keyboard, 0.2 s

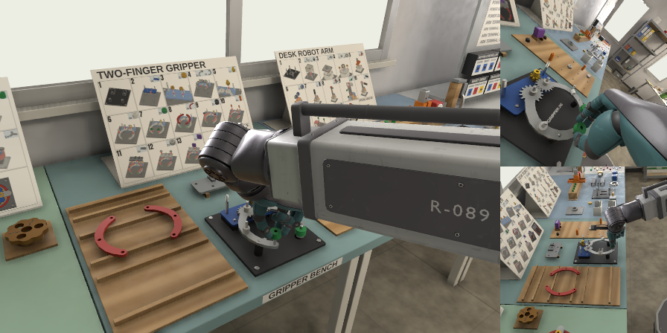R 66 440 565, 2 100 2, 83 -2 55, 15, tips 14 33 121, 24 63 122, 6 64 123, -8 29 64, -17 31 56. Base. Camera 510, 2 48 88, 100 -5 0

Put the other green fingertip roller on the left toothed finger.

> f4 x15
